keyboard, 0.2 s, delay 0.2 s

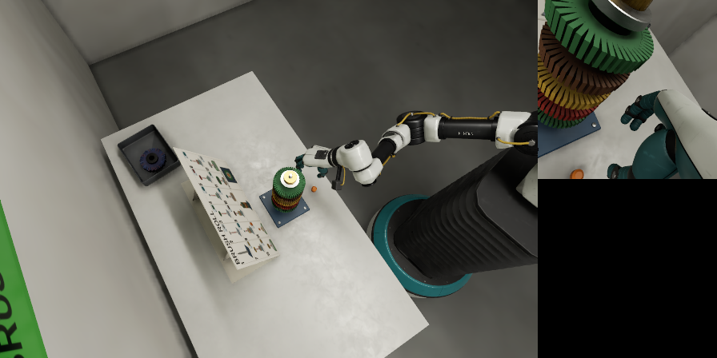R 167 1010 427, -1 100 0, -92 -1 40, 53, tips 15 13 124, 24 80 125, 6 80 125, -10 41 66, -21 39 59. Base. Camera 1145, 2 93 37, 100 -2 0

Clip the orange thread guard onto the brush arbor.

> d8 f26 s6 q2
